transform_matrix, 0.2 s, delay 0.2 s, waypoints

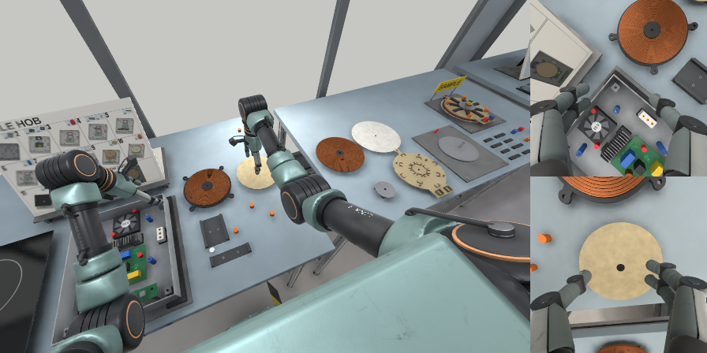R 634 -187 943, 0 3 -100, 100 -7 0, 76, tips 0 -47 146, 12 46 146, -12 46 147. L 587 182 1001, 31 -24 -92, -79 -61 -10, 84, tips 0 53 146, 12 -48 147, -12 -48 147. Base. Head -22 52. Camera 124 -28 1537, 57 -23 -79, -37 -93 0
right matrix: 0.071 0.998 -0.002 0.634 0.997 -0.070 0.034 -0.187 0.033 -0.004 -0.999 0.943; gripper: 0.076; thumb: 0.000 -0.047 0.146; index: 0.012 0.046 0.146; middle: -0.012 0.046 0.147
left matrix: 0.536 -0.787 0.306 0.587 -0.757 -0.609 -0.238 0.182 0.373 -0.104 -0.922 1.001; gripper: 0.084; thumb: 0.000 0.053 0.146; index: 0.012 -0.048 0.147; middle: -0.012 -0.048 0.147
base: 0.000 0.000 0.000
head: -0.384 0.908

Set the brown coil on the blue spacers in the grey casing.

right matrix: 0.101 0.995 0.002 0.636 0.994 -0.101 0.046 -0.124 0.046 -0.003 -0.999 0.932; thumb: 0.000 -0.048 0.146; index: 0.012 0.045 0.146; middle: -0.012 0.045 0.147
left matrix: 0.252 -0.966 0.058 0.624 -0.958 -0.257 -0.125 0.126 0.136 -0.024 -0.990 0.965; gripper: 0.073; thumb: 0.000 0.045 0.146; index: 0.012 -0.043 0.147; middle: -0.012 -0.043 0.147
base: 0.000 -0.001 0.000
head: -0.373 0.910
